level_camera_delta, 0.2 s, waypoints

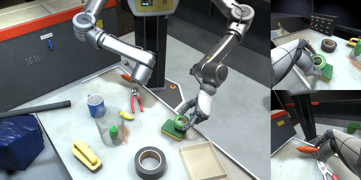R -45 741 920, -51 77 38, 66 7 74, 8, tips 16 34 133, 17 69 135, 7 48 69, -11 45 61. L 159 709 601, -61 79 -3, -5 0 100, 41, tips 12 -10 134, 17 -86 135, 7 -48 67, -11 -46 60. Camera 796, -3 66 75, 100 5 0

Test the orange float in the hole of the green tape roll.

R510470400462524487492t501511496i501488497m500501500r500502499 L500500499499499500485t501485499i501514499m500500501r500500500
